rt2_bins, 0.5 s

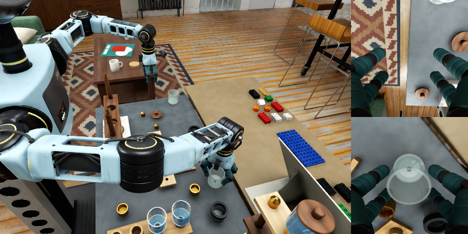R 595 -216 64, 0 0 -100, 70 -71 0, 49, tips 18 -33 131, 19 32 131, -19 32 131, -19 -32 131. L 453 361 150, 0 0 -100, 6 -100 0, 61, tips 19 38 131, 19 -39 131, -19 -39 131, -19 39 131. Base. Camera 324 -601 731, 20 72 -67, 97 -25 2

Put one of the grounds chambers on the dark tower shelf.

0 128 128 128 128 128 128 238 128 143 124 128 107 121 128 107 121 128 149 121 128 128 128 128 128 128 115 128 128 128 128 128 128 128 128 128 128 128 128 128 128 128
